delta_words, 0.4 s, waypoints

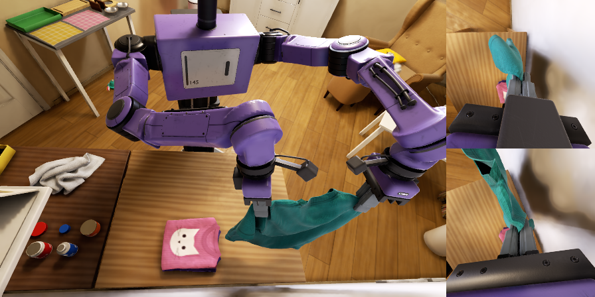R 126 431 138, 27 91 -33, -21 -28 -94, 7. L 367 431 155, 0 97 -24, -15 -24 -96, 6. Base. Camera 883, 8 82 56, 100 -10 0

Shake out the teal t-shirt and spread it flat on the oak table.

R right 1 up 1 away 1 tipaway 0 open 1 L up 1 away 1 tipaway 0 close 1 B500500500
